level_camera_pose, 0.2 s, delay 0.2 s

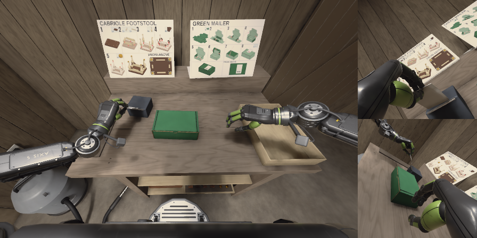R 229 396 305, -39 91 17, -83 -43 36, 26, tips 15 26 124, 24 68 126, 6 67 125, -10 40 66, -22 39 59. L -255 385 410, 12 55 82, -10 83 -54, 0, tips 15 -40 123, 23 -52 125, 6 -54 125, -10 -42 58, -21 -41 52. Base. Head 0 49. Camera 1403, 0 75 66, 100 0 0
R557599326461591517417457536026t500500500i500500500m500500500r500500500l500500500 L436596352512555582490583446000t500500500i500500500m500500500r500500500l500500500 B500500500 E500500

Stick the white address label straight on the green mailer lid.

R557599326461590517417457536026i500501500m500501500 L436585348513546588492589455000t500497499i500501499m500502499 E500499
